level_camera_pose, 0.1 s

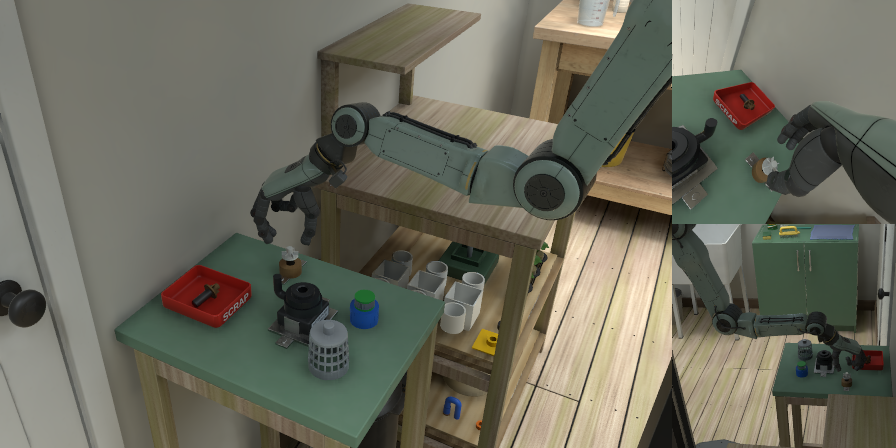R -87 683 1043, -1 100 0, -98 0 20, 51, tips 19 21 149, 30 91 150, 8 91 150, -13 49 79. Camera 772, 0 53 85, 100 -1 0
R478671511499600500402500520051t500500500i500500500m500500500r500500500

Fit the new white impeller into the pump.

R479671511500600500402500519050r500500499
